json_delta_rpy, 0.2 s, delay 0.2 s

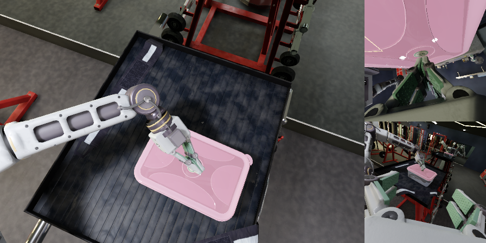R 304 -62 1534, 35 89 -29, 92 -38 -4, 112. L 495 450 1334, 31 -76 -57, 92 38 0, 0. Camera 402 356 1956, 17 34 -93, 92 -39 2

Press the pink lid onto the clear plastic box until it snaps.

{"right": {"position": {"x": -0.7, "y": -0.2, "z": 0.1}}, "left": {"position": {"x": -0.3, "y": -0.4, "z": -4.5}, "rotation": {"roll": 0.1, "pitch": -0.2, "yaw": 0.0}}}
